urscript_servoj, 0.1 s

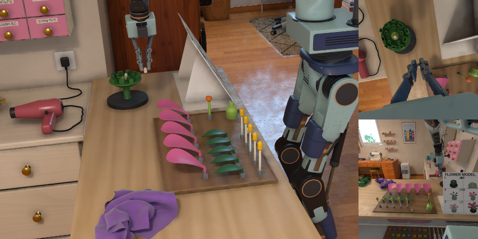R joints -36 66 -55 70 41 66 71, 645 29 965, 0 -21 -98, -100 -7 1, 11. Torso joints 439. Base. Camera 650 1708 1527, -6 -90 -42, -99 10 -7
servoj([-0.6287, 1.1539, -0.9682, 1.2241, 0.7149, 1.1466, 1.2336])
rq_move(235)
set_torso([0.439])
set_base([0.000, 0.000, 0.0000])

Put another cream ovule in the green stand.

servoj([-0.4705, 1.2089, -0.9434, 1.0579, 0.7117, 1.1792, 1.1964])
rq_move(242)
